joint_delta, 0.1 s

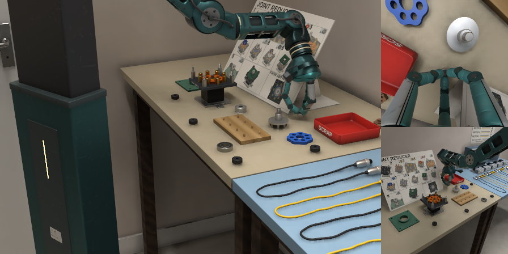R joints 30 38 48 -40 -85 -90, 482 -312 884, 0 -1 -100, 44 90 -1, 8, tips 0 -11 150, 12 7 150, -10 6 150. Torso joints 779. Base. Camera -900 -1110 1477, 69 61 -38, 65 -76 -3

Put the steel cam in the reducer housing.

R490420699499389445492t500509495i486492491m514492491 B500500500
